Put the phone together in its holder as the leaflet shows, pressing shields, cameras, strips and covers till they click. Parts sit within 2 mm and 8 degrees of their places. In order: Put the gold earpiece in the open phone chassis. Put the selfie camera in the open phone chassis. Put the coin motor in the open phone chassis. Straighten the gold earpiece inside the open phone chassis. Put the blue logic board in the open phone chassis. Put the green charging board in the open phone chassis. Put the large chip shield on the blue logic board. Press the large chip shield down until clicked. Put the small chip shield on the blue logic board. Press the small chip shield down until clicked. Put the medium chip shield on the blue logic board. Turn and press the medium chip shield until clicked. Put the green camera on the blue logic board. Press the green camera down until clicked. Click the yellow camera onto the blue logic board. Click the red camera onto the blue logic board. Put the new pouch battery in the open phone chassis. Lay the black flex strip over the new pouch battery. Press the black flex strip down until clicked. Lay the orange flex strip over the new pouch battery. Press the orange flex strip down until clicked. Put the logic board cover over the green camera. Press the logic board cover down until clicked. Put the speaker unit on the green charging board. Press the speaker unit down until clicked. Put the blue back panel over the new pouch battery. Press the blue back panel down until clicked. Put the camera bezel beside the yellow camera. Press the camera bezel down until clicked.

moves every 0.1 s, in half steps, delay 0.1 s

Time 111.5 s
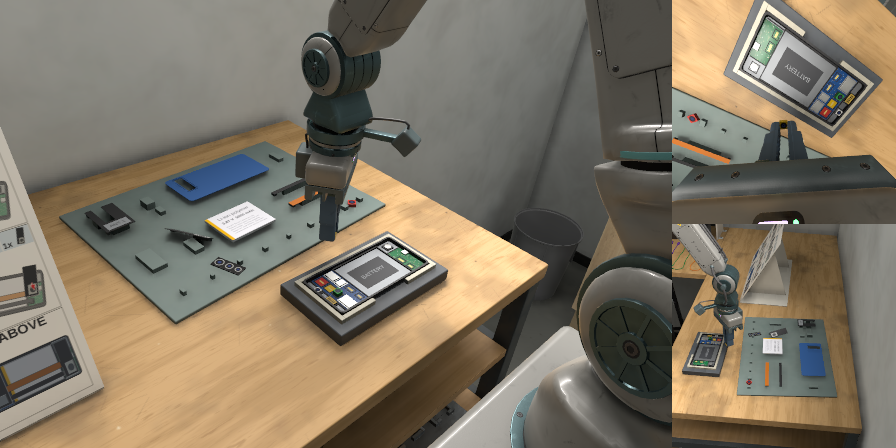C534 R506606398500600501468500405010e543477358

R501508431500566500500
R502514443500554500500
R503518460498540499500
R501514479498522499500
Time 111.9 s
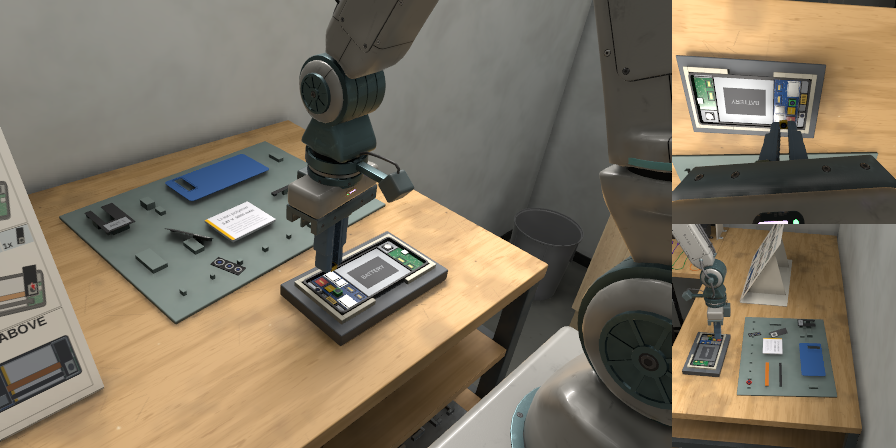C534 R506608385500600501431500428010e540476351

R500508493500508500500
hold
hold
hold
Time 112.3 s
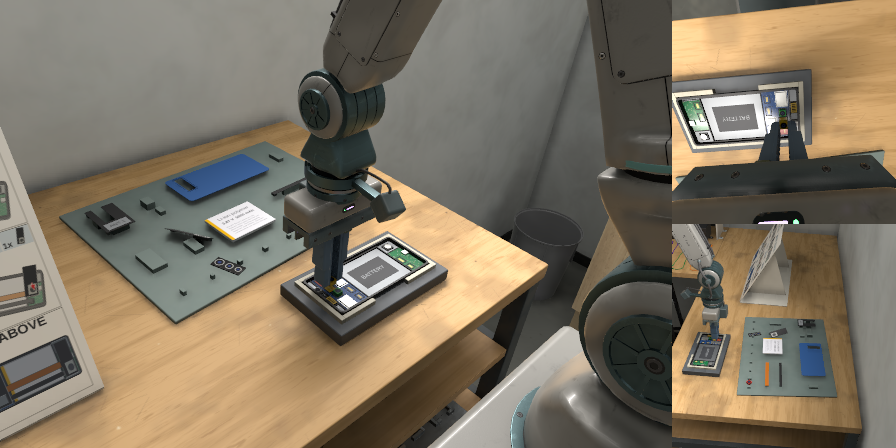C534 R507610383500600500426500433010e539476351

R500502500
R500506500
R500508500500502500500
R500510500
R500514500
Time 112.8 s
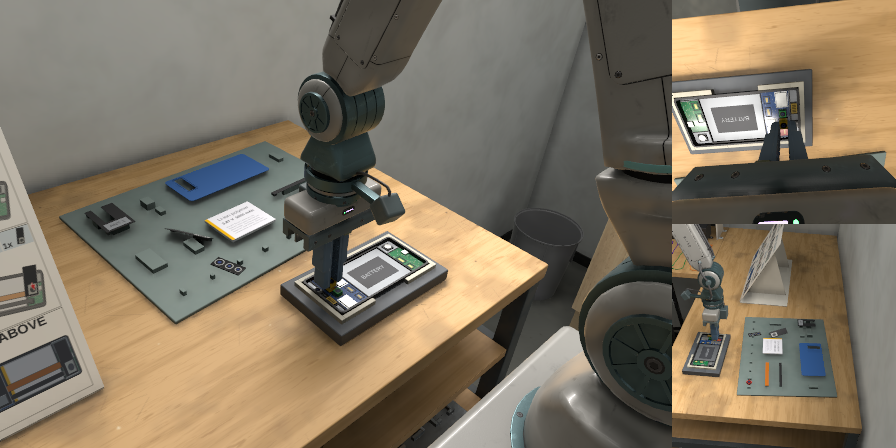C534 R507611383500600500425500433010e538477352

R500518500
R500514500
hold
hold
